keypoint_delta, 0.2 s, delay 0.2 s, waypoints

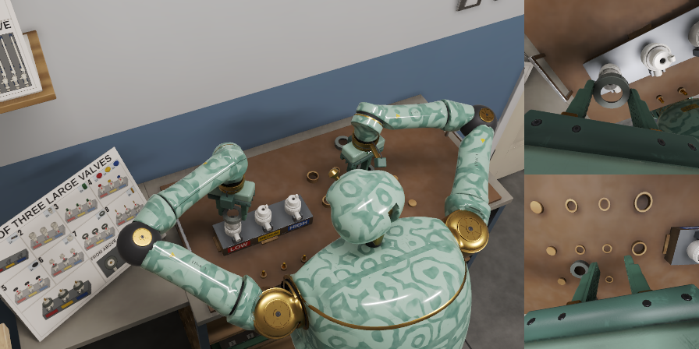R 271 1204 990, -1 100 0, -83 0 -56, 39. L -69 1209 855, 0 100 0, 97 0 -26, 52. Base. Camera 1348, 0 78 63, 100 -1 0

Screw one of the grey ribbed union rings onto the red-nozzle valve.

R500500500 L497519501490499502509499499 B500500500
